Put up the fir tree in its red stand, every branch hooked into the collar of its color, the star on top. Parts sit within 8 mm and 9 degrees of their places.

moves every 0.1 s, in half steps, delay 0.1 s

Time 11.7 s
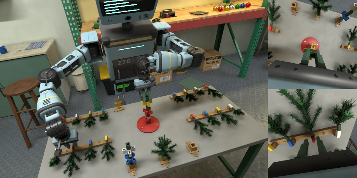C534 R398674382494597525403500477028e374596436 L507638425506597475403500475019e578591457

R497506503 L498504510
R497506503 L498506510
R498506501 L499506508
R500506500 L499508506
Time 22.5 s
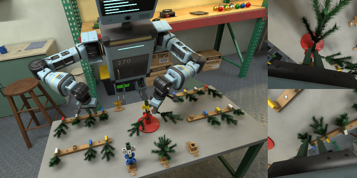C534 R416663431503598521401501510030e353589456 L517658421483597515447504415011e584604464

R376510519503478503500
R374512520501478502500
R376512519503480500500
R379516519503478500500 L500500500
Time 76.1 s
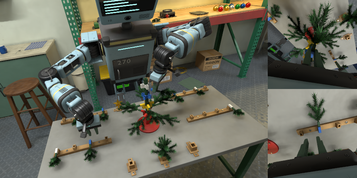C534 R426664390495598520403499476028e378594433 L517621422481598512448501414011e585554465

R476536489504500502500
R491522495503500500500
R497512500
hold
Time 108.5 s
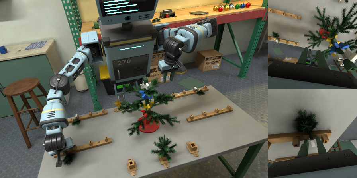C534 R383683384475587544410497456026e389603429 L537613434495597523403501475030e597557473

hold
hold
R493500498 L500500500
R493494498e499488498 L508508506
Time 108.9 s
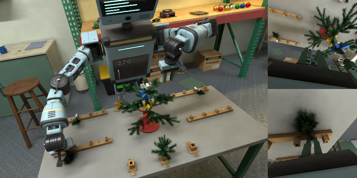C534 R384683384476586544410497456011e389603429 L537613434495597523403501475030e597557473

R493484498 L520518518
R496470498 L539534538
R501460502 L561550559
R515446506499508498500 L574562571
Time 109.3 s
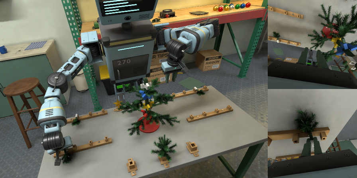C534 R383679384475587544410497456011e387600429 L543619440495597523403501475030e602559477

R533438512499518498500 L578566576e566534581
R557432523496530498500 L578566576
R581430532495540497500 L579564578
R593434538493546495500 L582564578503500500500
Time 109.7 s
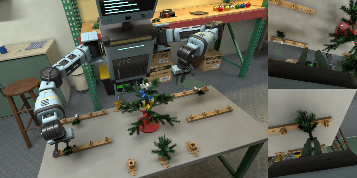C534 R393665387484588544404497472011e380592431 L561634457494597523403500475030e617567495

R598436538492548496500e469468515 L582562578
R601438539492546499500e478468511 L582562578
R601438539493546501500e487474506 L581560581
R600436537494546499500e491478505 L581558581
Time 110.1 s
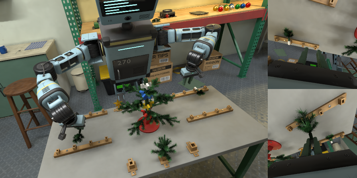C534 R415652395500592540400497506011e373585435 L579648475494597524403500475030e626577519

R600438537493546501500e497478503 L581558581503500500500
R600438537493546501500e502476499 L580560576
R600438537493544501500e511470494 L579564575
R597438537493544504500 L566564565502500499500
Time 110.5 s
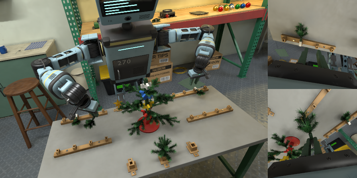C534 R434639402511594533407498536011e372580435 L595659490493597525403499475030e626584545

R597434534493544504500 L550558549
R595440534494544505500 L531548529
R595436534494544505500 L514534511500500500500
R593436535494544505500e555448479 L504518502
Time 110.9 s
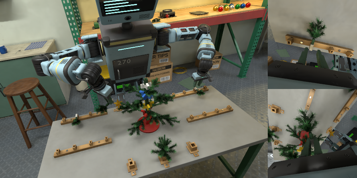C534 R459623411518596521427499568011e378573432 L606673501493597525403500476030e624585555

R593434535495546507500 L500506500
R592434536495546507500
R590436535495544507500
R581448530497542505500
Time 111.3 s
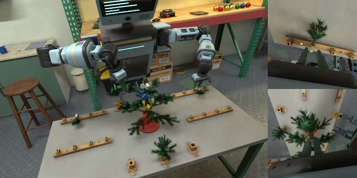C534 R480609418519598511454499589011e392561427 L607674502493597525403500476030e624586555

R567460525498536507500
R546476519498526504500
R527492511498514501500
R512500506
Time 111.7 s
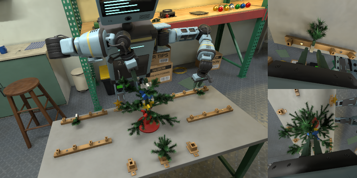C534 R493601423517598504476500597011e407551426 L607674502493597525403500476030e624586555

hold
R502502499500500500500
hold
R500500500
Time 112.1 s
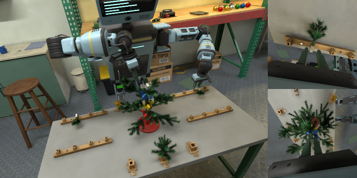C534 R494601423517598504477500597011e408551426 L607674501493597525403500476030e624586555

hold
R500500500
R506502501 L500504500
R510504502500500503500 L502506499
R510506502e511492501 L502508499
R508504501 L501508502
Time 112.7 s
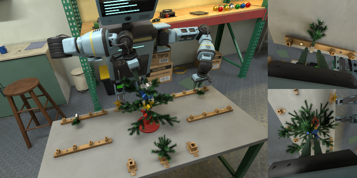C534 R495602424516599504477500597011e410551426 L607675501493597525403500475030e624586554

R510504502 L501506502
R510506502501500502500 L500506500
R510506502 L502508499
R506508501 L502508499
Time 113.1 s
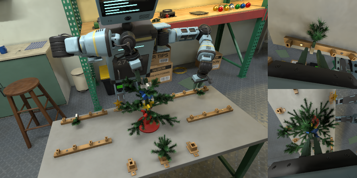C534 R497603424515599504477499597011e412550426 L607676501493597525403500476030e625585553

R500510500 L500506500
R498510501 L498506501
R500510500 L500508500
R500512500 L502508499
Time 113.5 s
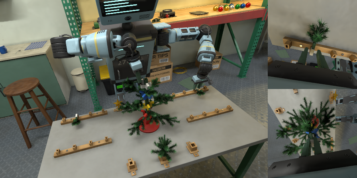C534 R498605424515599505477499597011e413551425 L607678501493597525403500476030e625585552

R501512502 L500508500
R500510500 L500508500
R500510500 L500506500
R500512500 L500504500
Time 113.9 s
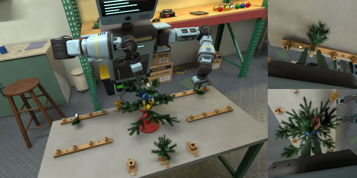C534 R498607424515599505477499597011e413552425 L607680501493597525403500476030e625585551

R500512500
R500500500 L500500500
hold
hold
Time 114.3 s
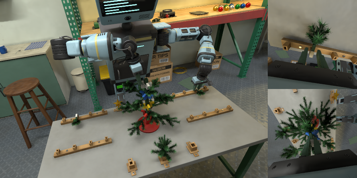C534 R498608424515599505477499597011e413553425 L607680502493597525403500476030e625586551

hold
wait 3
R502506499
R503510500
R503514500
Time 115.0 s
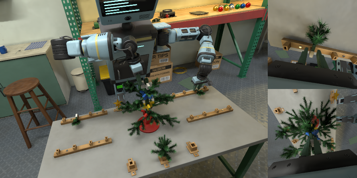C534 R498608424515599504477499597011e413553425 L607680501493597525403500476030e625585551

hold
hold
R503514500498500507500
R501512502497500513500
R501510502498500510500
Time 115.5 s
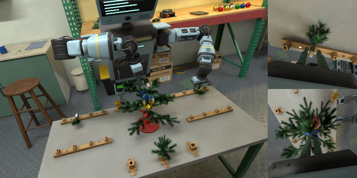C534 R498608424514599504477500597011e414552425 L607680502493597525403500476030e625586551

hold
hold
R500498500
hold
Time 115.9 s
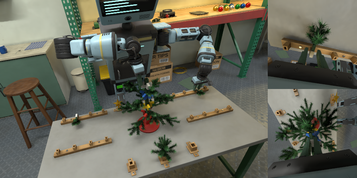C534 R498609424509600503477500597011e417552425 L607680501493597525403500476030e625586551

hold
hold
R500500500500500500519 L500500500500500500470
hold
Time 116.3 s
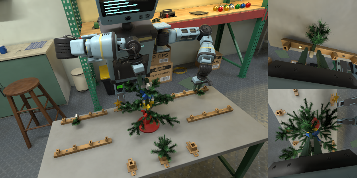C534 R498609424509600503477500597011e417552425 L607680501493597525403500476030e625586551

hold
hold
hold
R499494498 L500492500
